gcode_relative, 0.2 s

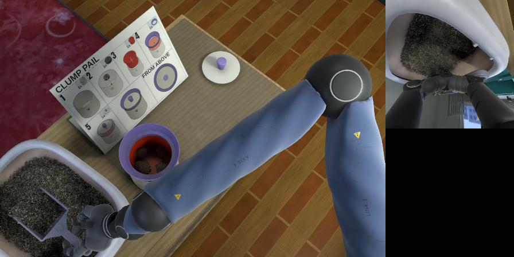R 747 125 178, 46 52 -72, -75 66 -1, 0, tips 0 -2 165, 15 -28 119, -15 32 179. Base. Camera 444 -28 1173, 30 -26 -92, -65 -76 0

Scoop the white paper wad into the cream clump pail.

G91 G1 X-19.4 Y-6.2 Z4.3 A0.0 B0.2 C0.2 S0.0
